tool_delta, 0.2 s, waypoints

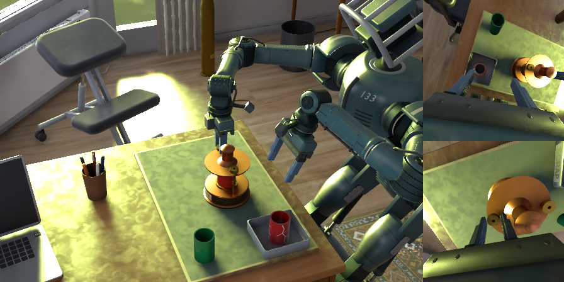R 23 1077 1433, 0 100 -1, 31 -1 -95, 30. L 177 984 1217, -36 93 -7, -42 -10 90, 80. Base. Camera 1973, 0 59 80, 100 0 0

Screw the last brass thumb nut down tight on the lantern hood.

R500500501500501449489 B500500500
